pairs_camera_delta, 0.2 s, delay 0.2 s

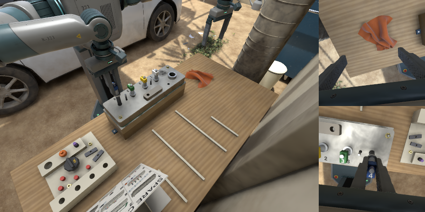R -182 -67 621, -2 61 79, -72 54 -44, 18. L 309 -383 860, -1 61 79, -83 43 -35, 128. Base. Camera 1482, 1 -61 -79

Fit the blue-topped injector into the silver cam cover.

R: position x=-1 y=+18 z=+23 rotation rx=+0.0 ry=+0.0 rz=+0.0 grip=-18 | L: position x=+0 y=+0 z=+0 | base forward=+0 left=+0 turn_left=+0.0
